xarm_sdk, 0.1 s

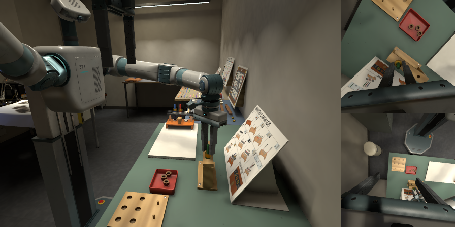R 463 -348 512, 0 0 -100, 0 100 0, 128. L 699 -141 159, 0 0 -100, -74 68 0, 29. Base. Camera 698 -831 528, -20 93 -30, 98 20 -3
right.set_servo_cartesian([462.7, -347.9, 511.8, -180.0, -0.1, 180.0])
right.set_gripper_position(850)
left.set_servo_cartesian([698.9, -141.2, 158.8, 180.0, 0.0, -132.5])
left.set_gripper_position(191)
base.move(0.0, 0.0, 0.0)

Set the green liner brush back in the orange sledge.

right.set_servo_cartesian([462.8, -348.0, 511.7, -179.9, -0.1, 180.0])
left.set_servo_cartesian([698.6, -141.5, 158.7, 180.0, 0.0, -132.5])
left.set_gripper_position(0)
